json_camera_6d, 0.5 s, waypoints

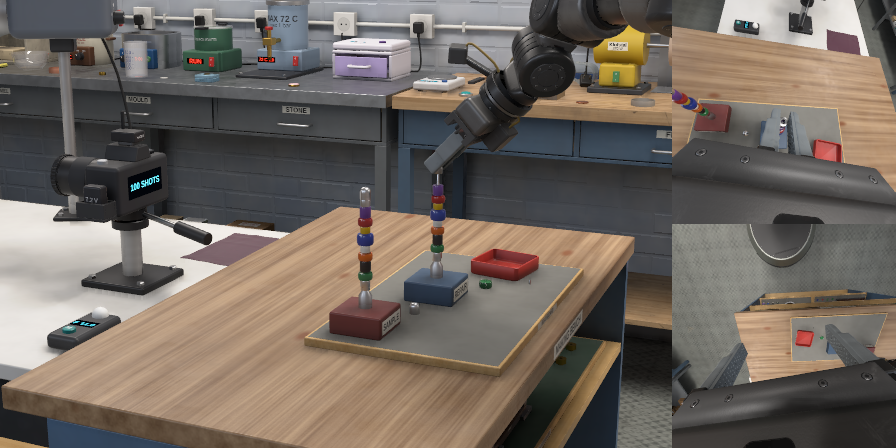R 464 -291 1605, 1 97 25, -25 25 -94, 110. L 141 -86 1535, -58 59 56, 55 -22 80, 12. Camera 517, -1 -97 -25
{"right": {"position": [0.464, -0.291, 1.605], "rotation": [0.968, 0.057, -0.246, -0.252, 0.248, -0.935], "gripper": 0.110}, "left": {"position": [0.141, -0.086, 1.535], "rotation": [-0.595, -0.779, 0.198, 0.552, -0.217, 0.805], "gripper": 0.012}}

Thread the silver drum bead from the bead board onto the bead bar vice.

{"right": {"position": [0.463, -0.291, 1.605], "rotation": [0.968, 0.058, -0.246, -0.253, 0.248, -0.935], "gripper": 0.110}, "left": {"position": [0.142, -0.070, 1.539], "rotation": [-0.595, -0.779, 0.198, 0.553, -0.218, 0.804], "gripper": 0.027}}
